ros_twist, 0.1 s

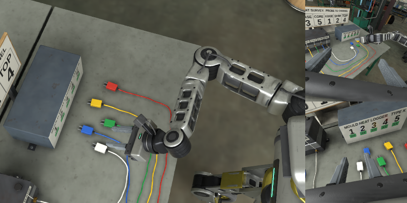R 536 -52 153, 82 -5 -57, -6 -100 0, 38. L 266 298 373, 63 -70 -33, -74 -67 1, 110. Camera 460 249 1108, -1 -42 -91, -97 -23 11

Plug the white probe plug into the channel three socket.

right_twist: {linear: {x: 0.016, y: 0.003, z: -0.040}, angular: {x: -0.01, y: 0.04, z: -0.01}}
right_gripper: {position: 0.038}
left_twist: {linear: {x: 0.000, y: 0.000, z: 0.000}, angular: {x: 0.00, y: 0.00, z: 0.00}}
left_gripper: {position: 0.110}
